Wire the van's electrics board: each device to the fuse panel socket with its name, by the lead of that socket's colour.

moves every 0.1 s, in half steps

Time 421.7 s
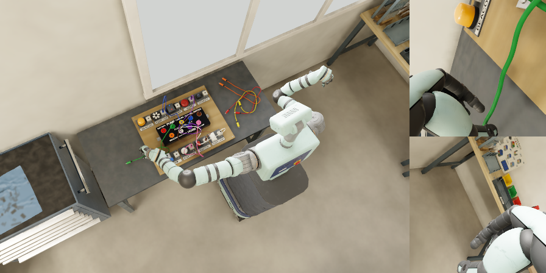C570 R722908488516597480579500561011t513523604i513555605m505537562e651917467 L442956380462590478551500414010t513477604i512445605m506463562e510872326

L491452492492500515500
L487462491493500510500
L487474491496500507500
L493484493497500506500
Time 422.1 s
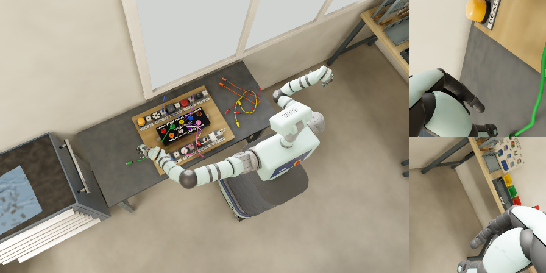C570 R723908488516597480579500561011t513523604i513555605m505537562e651917467 L438948378454585474551500414010t513477604i512445605m506463562e512869325

hold
hold
hold
L503478500
L504458501
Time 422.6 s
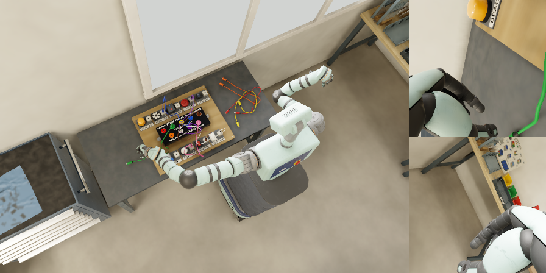C570 R722908488516597480579500561011t513523604i513555605m505537562e651917467 L438946378454585473551500414010t513477604i512445605m506463562e512868325

L512440511497502503500
L518434522496504504500
L518448525499504504500
L517470523499504504500
